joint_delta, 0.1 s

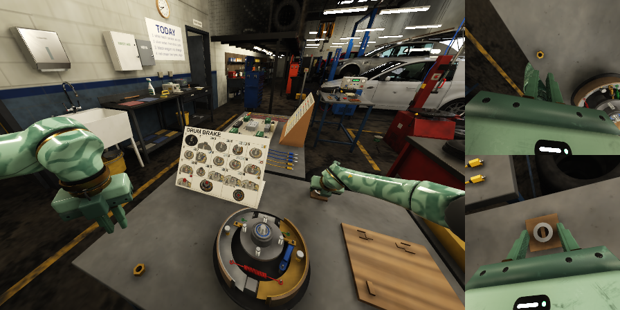R joints 89 40 -108 61 -130 52 47, 689 -400 890, 53 -21 -82, -35 -94 1, 56. L joints 119 64 -102 125 -114 110 -127, 387 272 1069, 1 0 -100, 47 -89 1, 16. Torso joints 334. Base. Head 0 31. Camera 158 0 1394, 86 0 -51, 0 -100 0

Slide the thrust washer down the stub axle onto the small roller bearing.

R499501500501500500501473
